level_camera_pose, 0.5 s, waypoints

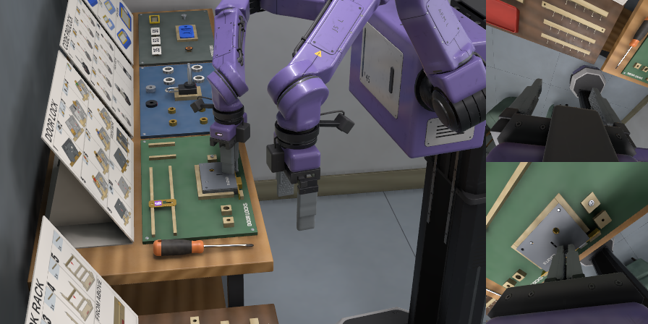R -44 960 1586, 0 100 -1, 43 0 90, 8. L 76 751 1115, 0 100 0, -27 0 96, 94. Base. Camera 993, -1 51 86, 100 1 0
R489740647500600499543500590008 L519688529500600500473500596094 B500500500

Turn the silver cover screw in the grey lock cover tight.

R489740647499600500598501481000
